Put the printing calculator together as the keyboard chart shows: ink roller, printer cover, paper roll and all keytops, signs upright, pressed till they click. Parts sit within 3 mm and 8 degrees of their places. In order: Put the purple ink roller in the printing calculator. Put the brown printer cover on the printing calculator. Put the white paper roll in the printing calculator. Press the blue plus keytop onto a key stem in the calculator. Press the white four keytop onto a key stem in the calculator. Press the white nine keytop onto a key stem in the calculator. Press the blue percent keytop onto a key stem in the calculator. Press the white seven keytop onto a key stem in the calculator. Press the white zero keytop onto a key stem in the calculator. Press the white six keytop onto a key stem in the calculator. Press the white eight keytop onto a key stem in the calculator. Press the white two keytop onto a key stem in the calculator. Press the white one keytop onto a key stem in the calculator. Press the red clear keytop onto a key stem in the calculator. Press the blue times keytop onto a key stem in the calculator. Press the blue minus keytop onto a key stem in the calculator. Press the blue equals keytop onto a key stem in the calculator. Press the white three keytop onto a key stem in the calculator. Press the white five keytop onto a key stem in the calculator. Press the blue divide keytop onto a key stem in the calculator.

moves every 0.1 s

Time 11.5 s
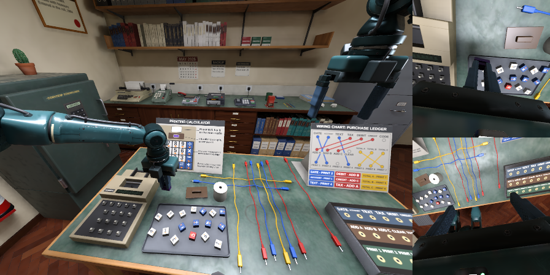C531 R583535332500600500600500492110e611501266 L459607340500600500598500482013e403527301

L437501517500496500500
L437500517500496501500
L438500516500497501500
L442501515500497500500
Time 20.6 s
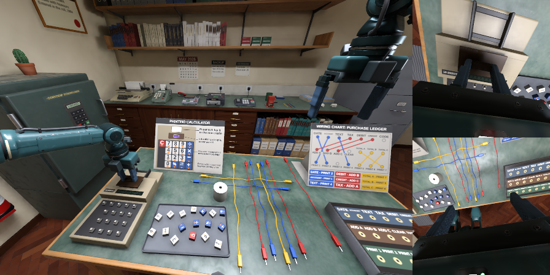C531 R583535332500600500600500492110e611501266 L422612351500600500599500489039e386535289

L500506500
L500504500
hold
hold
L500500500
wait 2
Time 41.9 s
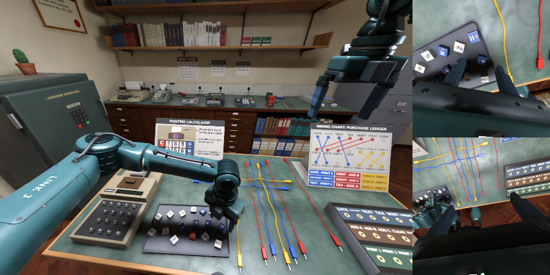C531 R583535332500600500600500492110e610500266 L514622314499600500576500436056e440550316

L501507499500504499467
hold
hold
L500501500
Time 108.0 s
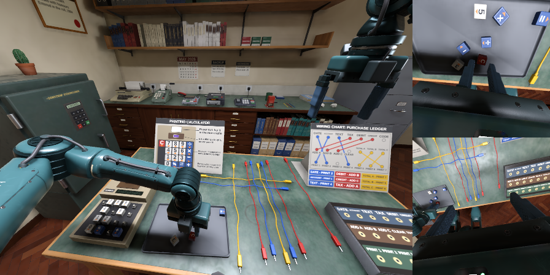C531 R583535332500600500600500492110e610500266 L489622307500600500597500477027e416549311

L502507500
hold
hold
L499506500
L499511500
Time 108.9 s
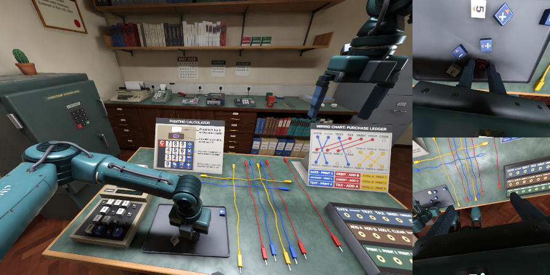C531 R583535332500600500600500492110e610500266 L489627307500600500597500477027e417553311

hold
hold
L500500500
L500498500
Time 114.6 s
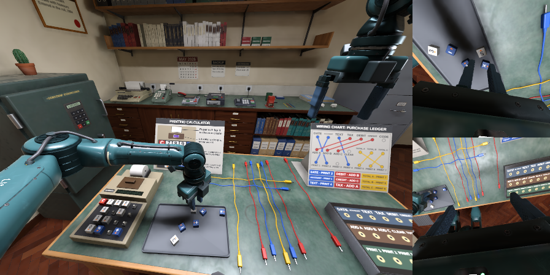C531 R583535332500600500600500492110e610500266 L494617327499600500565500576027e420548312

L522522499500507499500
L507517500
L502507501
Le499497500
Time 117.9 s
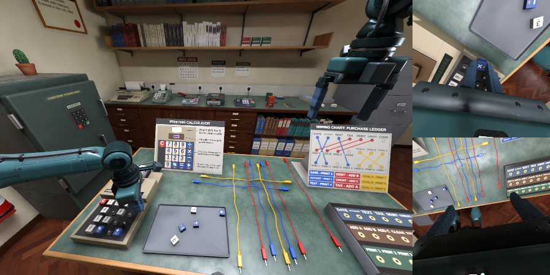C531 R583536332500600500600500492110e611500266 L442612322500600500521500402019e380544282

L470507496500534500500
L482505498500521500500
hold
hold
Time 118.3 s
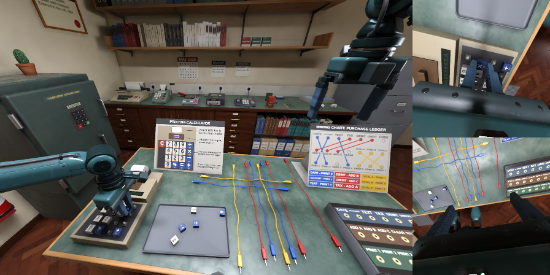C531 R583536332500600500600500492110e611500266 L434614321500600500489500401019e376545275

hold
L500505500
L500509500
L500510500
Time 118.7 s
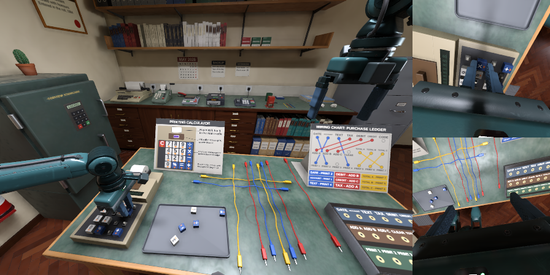C531 R583536332500600500600500492110e611500266 L434616321500600500489500401019e376546276

L501509500
L501510500
L501511500
L501510500
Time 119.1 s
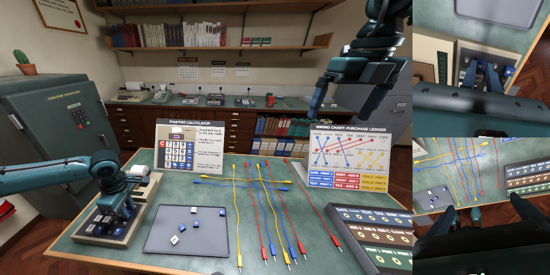C531 R583536332500600500600500492110e610500266 L434618321500600500489500401020e376547276

hold
hold
hold
L501504500
L501501500500500500510
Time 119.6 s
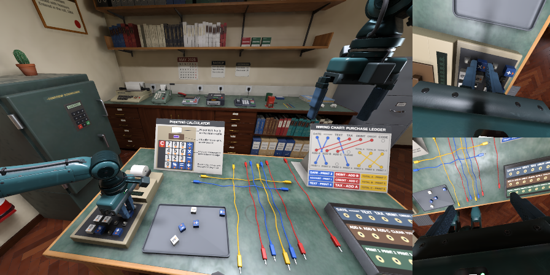C531 R583536332500600500600500492110e611500266 L434619321500600500489500401020e376547276

L501500500500500500505
L500498500e499496501
L500491500e499495498
L503486499500501499503e500495499
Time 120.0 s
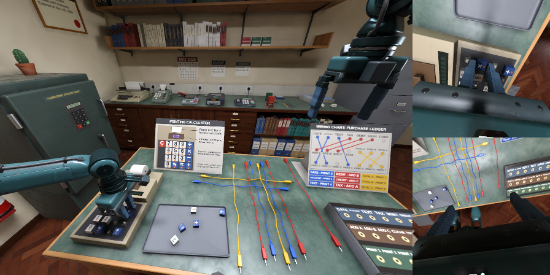C531 R583535332500600500600500492110e610500266 L434616321500600500489500401024e376545276

L515489497500507500500e506495509
L530496496500515500500
L545500493500522500500
L554500492500526500500
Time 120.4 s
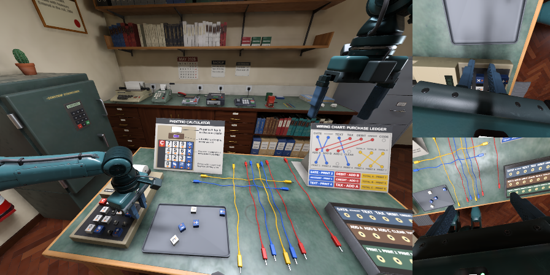C531 R583535332500600500600500492110e610500266 L448614318500600500466500406027e381544283

L559500491500529500500
L560501491500529500500e542498542
L558506491500528500500e545499539
L551512492500526500500
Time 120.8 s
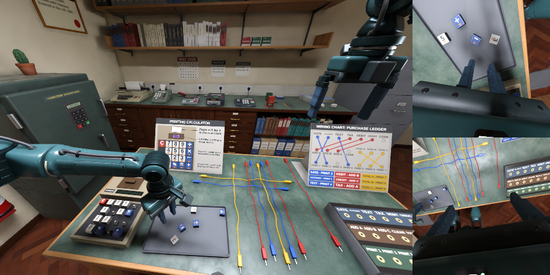C531 R583536332500600500600500492110e610500266 L472616315499600500431500428027e398544301

L535520494500522499500
L519523497500516499500
L507515499500509499500
L502505500
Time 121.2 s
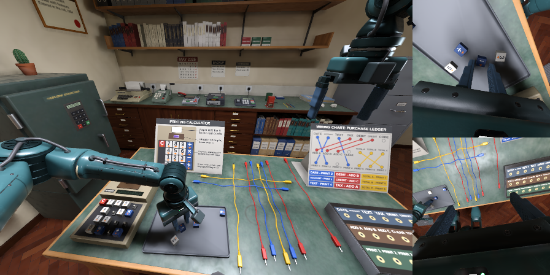C531 R583536332500600500600500492110e611500265 L480623313500600500418500443027e408548307

hold
hold
L499506500
L499512500
L499513501
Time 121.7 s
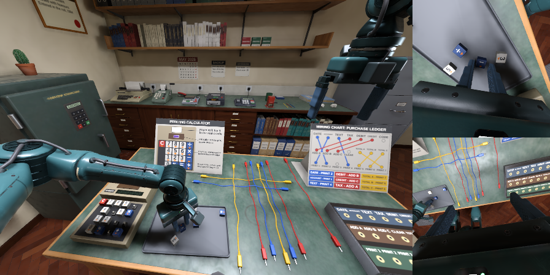C531 R583536332500600500600500492110e611500266 L480625313500600500418500443027e408550307

L500510501
L500505500
L500502500500500500486
L500500500
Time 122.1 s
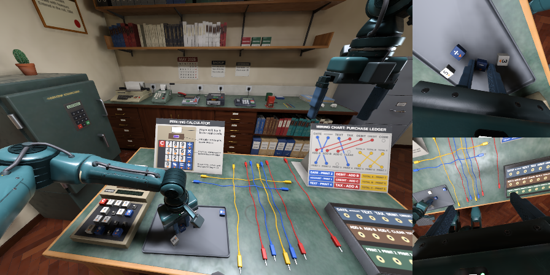C531 R583536332500600500600500492110e611500266 L480628314500600500418500443027e408551307

hold
hold
L500498500500499500500
L500488500500494500493
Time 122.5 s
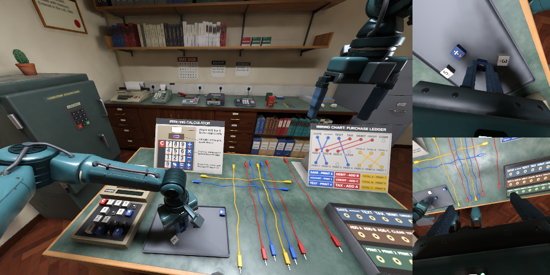C531 R583536332500600500600500492110e611500266 L480628314500600500418500442019e408551307

L498477500500486500500
L493472500500475500504
L487473500500466500500e486486493
L480478499500461500500e482488488
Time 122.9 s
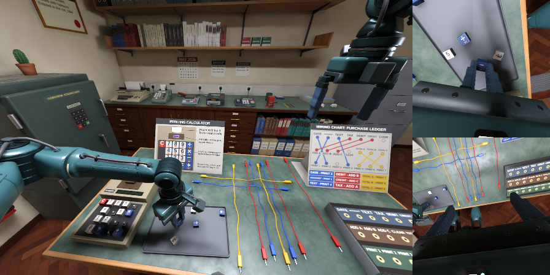C531 R583536332500600500600500492110e611500266 L477618314500600500442500419019e404546305

L475483500500460500500e476491484
L472489500499459500500e476495482
L470494499499459500500
L469497499499460500500
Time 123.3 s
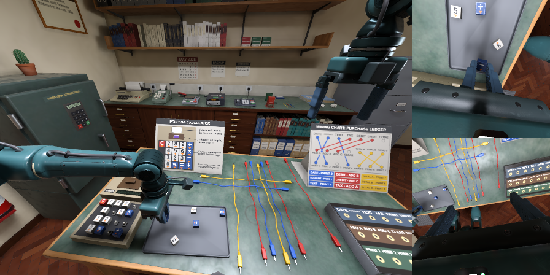C531 R583536332500600500600500492110e611500266 L466612313500600500497500400019e393544297

L469498500500460500500
L469500500500460500500
L469500500500460500500
L469500500499460500500
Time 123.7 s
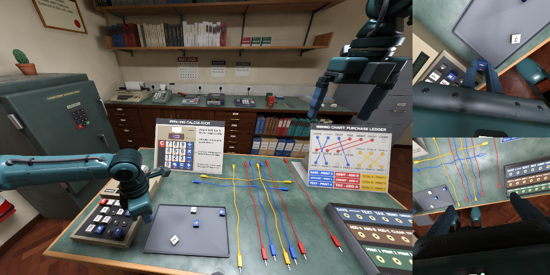C531 R583536332500600500600500492110e611500266 L453612313501600500552500415019e383545287

Re499500500 L468500500499459500500e482498474
L469501499500460501500
L470501499500461501500
L472504499500462500500
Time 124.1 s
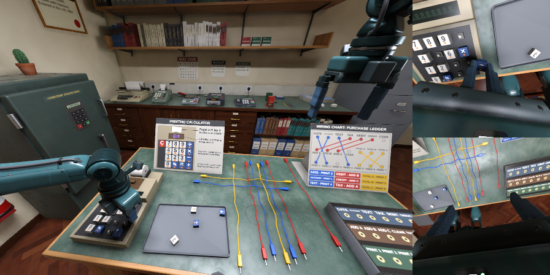C531 R583535332500600500600500492110e610500265 L440612313500600500591500457019e376545276

L475506500500465500500
L485505500500478500500
hold
hold
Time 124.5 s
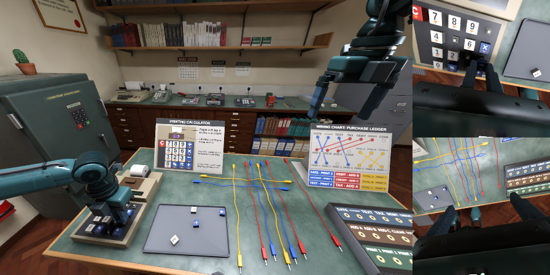C531 R583535332500600500600500492110e610500265 L433613313500600500599500490019e373546270

L500500501
L500501500
L500505500
L500509499
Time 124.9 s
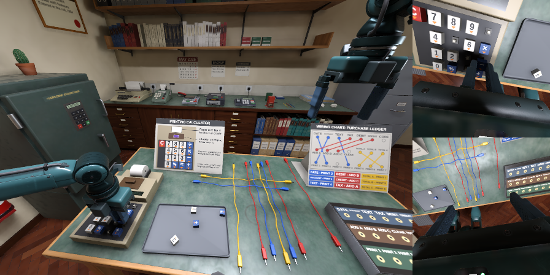C531 R583535332500600500600500492110e610500265 L433615313500600500599500489019e373546270

L500510500
L500509500
L500510500
L500511500
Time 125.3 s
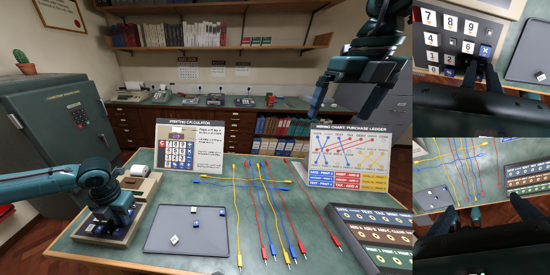C531 R583535332500600500600500492110e610500266 L433618313500600500599500489019e373547271

L500509500
hold
hold
L500505500
L500502500500500500510
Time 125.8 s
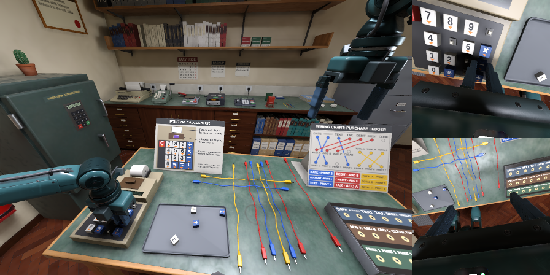C531 R583536332500600500600500492110e610500266 L433618313500600500599500489019e373547271

L500501500500500500505
hold
L500499500
L500498500
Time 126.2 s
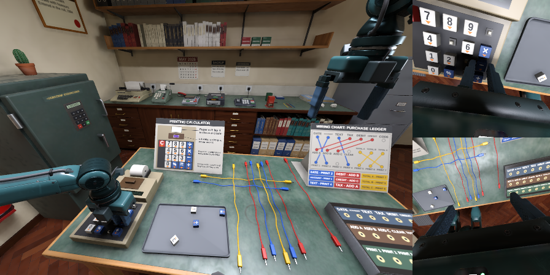C531 R583535332500600500600500492110e610500266 L433619313500600500599500489024e373547271

L500492500
L503486501500500500503
L518489503e507495516
L536496506e518496535
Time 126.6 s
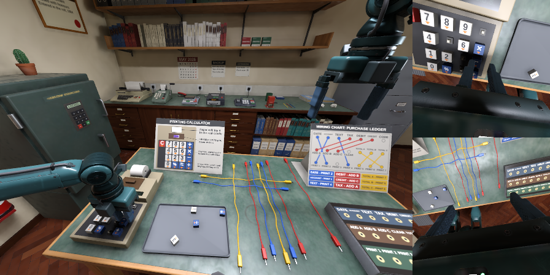C531 R583535332500600500600500492110e610500266 L438615314500600501599500489027e374546273

L553500509e530497549
L563500511e541499556
L567499511e548500555
L568500511500501499500e553501550
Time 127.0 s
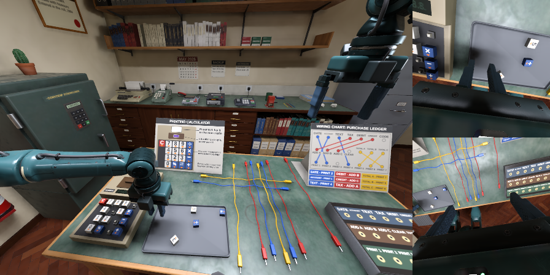C531 R583535332500600500600500492110e610500265 L464614318499600500599501489027e390545295

L568500511
L568500511
L568500511
L567501511
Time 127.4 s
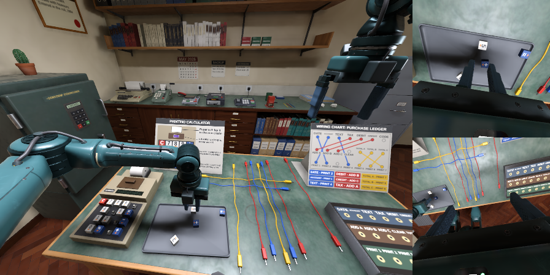C531 R583535332500600500600500492110e610500265 L492614323499600500599501488027e416547311

L566504511e563505517
Re501501500 L561509510e561506511
L544518507e545510505
L525524505
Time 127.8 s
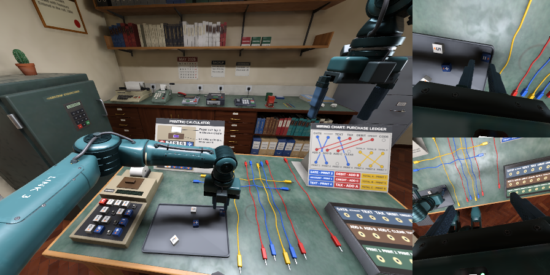C531 R583535332500600500600500492110e610500266 L514620326499600500599501488027e440550316

L509517503
hold
L500501501
hold
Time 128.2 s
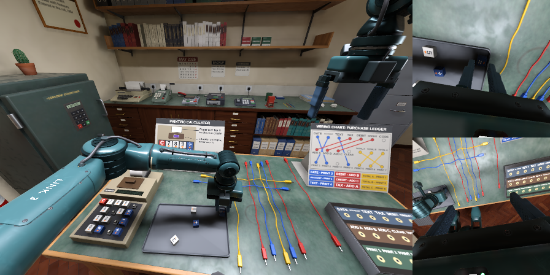C531 R583535332500600500600500492110e610500266 L515623327500600501599500488027e442553316

hold
L500505500
L500510500
L500512500
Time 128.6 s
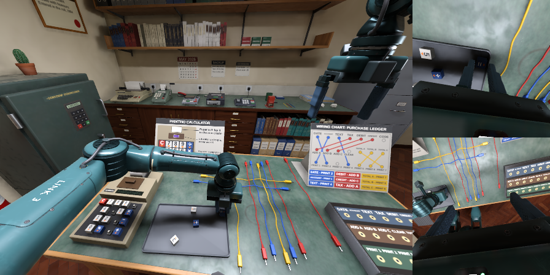C531 R583535332500600500600500492110e610500266 L516625327500600500599500488027e443554316

L500510500
L500506500
L500502500500500500486
hold
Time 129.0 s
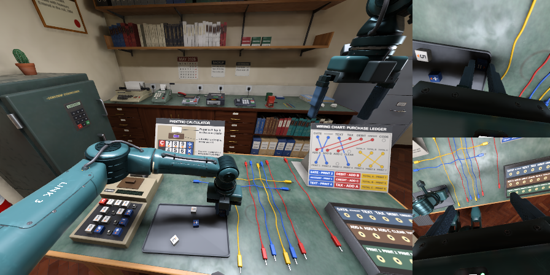C531 R583535332500600500600500492110e610500266 L516627326500600500599500488021e443555315

hold
hold
L500498501500501500500
L499487500500503500493
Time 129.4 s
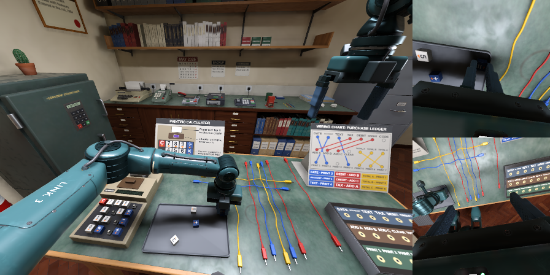C531 R583535332500600500600500492110e610500266 L516627327500600500599500487019e443555315

L496474499500507500500
L482465496500515500504
L467465492499522500500e463478498
L451475490500526500500e451480494
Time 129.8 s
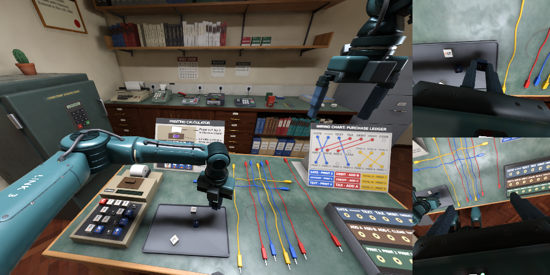C531 R583535332500600500600500492110e610500266 L506613325501600500593499464019e434548315

L443487488500528501500
L438496486500529501500
L438499486499528501500
L437501486499528501500
